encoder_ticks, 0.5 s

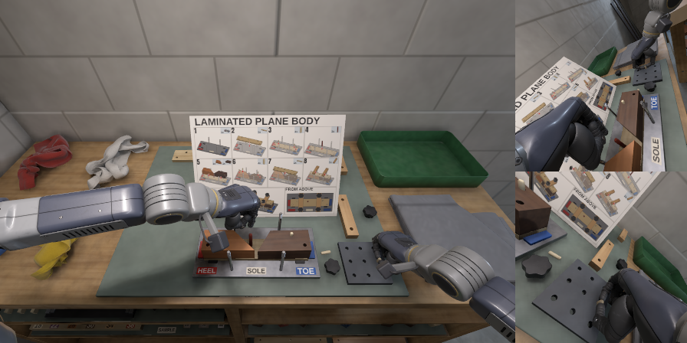R joints 101 65 -119 115 37 -44 30, 388 -317 23, 0 0 -100, 100 7 0, 0, tips 18 35 105, 19 54 107, 7 43 71, -10 40 63, -21 39 57. L joints 46 82 -103 114 58 -38 29, 428 18 141, 7 -16 -99, -61 78 -16, 0, tips 21 -44 80, 17 -47 124, 6 -43 74, -10 -41 66, -22 -39 60. Torso joints 642. Base. Head 0 46. Camera 114 -1 644, 69 0 -72, 0 -100 0
3194,2788,699,3355,2466,1552,2390,0,18,35,105,19,54,107,7,43,71,-10,40,63,-21,39,57,2566,2977,881,3350,2712,1613,2382,0,21,-44,80,17,-47,124,6,-43,74,-10,-41,66,-22,-39,60,642,0,0,2048,2047,2571

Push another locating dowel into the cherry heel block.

3186,2821,736,3389,2507,1522,2394,0,18,41,103,20,48,105,7,43,66,-10,41,58,-21,40,53,2566,2977,881,3349,2712,1613,2381,0,22,-45,81,17,-48,125,6,-44,74,-10,-41,67,-22,-39,60,642,0,0,2048,2047,2571
